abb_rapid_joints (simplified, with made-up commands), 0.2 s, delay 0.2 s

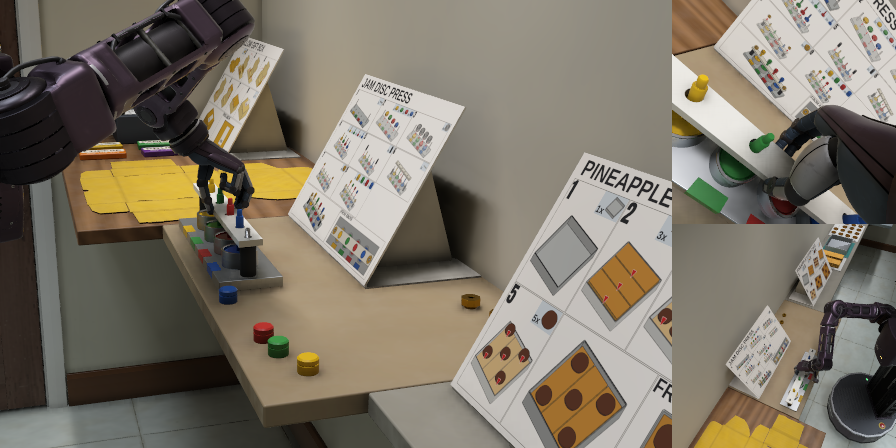R joints 112 -1 -126 91 78 -74 123, 532 39 82, 1 -2 -100, 87 -50 2, 30, tips 11 17 104, 19 59 105, 5 60 105, -9 37 47, -18 35 43. Torso joints 579. Base. Camera -443 -1050 463, 73 63 -27, 66 -75 1
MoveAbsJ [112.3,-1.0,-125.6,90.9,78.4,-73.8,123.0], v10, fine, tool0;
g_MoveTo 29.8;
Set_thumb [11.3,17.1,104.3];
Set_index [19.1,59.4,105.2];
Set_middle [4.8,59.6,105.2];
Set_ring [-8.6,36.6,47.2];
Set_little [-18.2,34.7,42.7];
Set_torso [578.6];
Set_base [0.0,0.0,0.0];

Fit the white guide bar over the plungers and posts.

MoveAbsJ [111.4,-1.3,-126.0,90.4,77.8,-73.6,123.5], v20, fine, tool0;
g_MoveTo 14.9;
Set_thumb [16.3,53.1,90.3];
Set_index [17.8,40.8,99.3];
Set_middle [4.9,41.9,97.9];
Set_ring [-8.7,36.8,47.1];
Set_little [-17.9,34.7,42.6];
